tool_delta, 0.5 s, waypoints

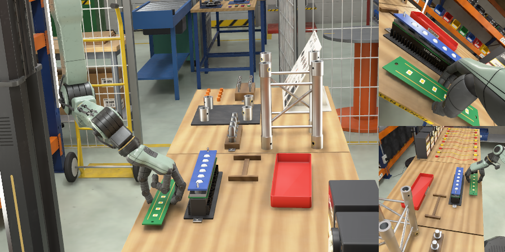R -118 709 1618, 3 100 0, 99 -3 -14, 50, tips 19 21 148, 30 90 150, 9 90 149, -13 52 67. Camera 736, -2 30 95, 100 6 0

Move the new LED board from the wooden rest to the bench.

R500501450500500501514t500493500i500508500m500506500r500497507
